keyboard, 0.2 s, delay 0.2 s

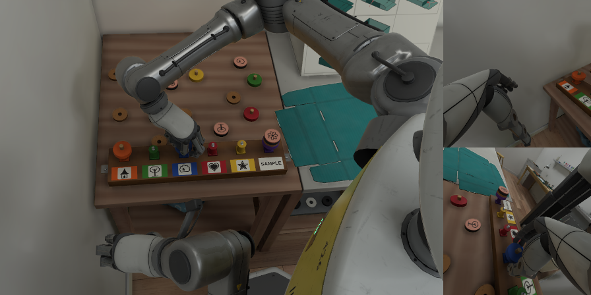R -34 870 525, 0 100 0, 86 0 -51, 49, tips 13 19 134, 26 83 135, 7 84 135, -11 44 71. L -106 791 242, -3 94 35, 100 2 4, 104, tips 9 10 133, 25 -112 135, 6 -113 135, -11 -113 131. Base. Camera 1718, 6 86 51, 100 -7 0

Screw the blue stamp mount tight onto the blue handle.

R> e1 x8 thumb 2 5 0 index 0 -5 0 middle 0 -6 0
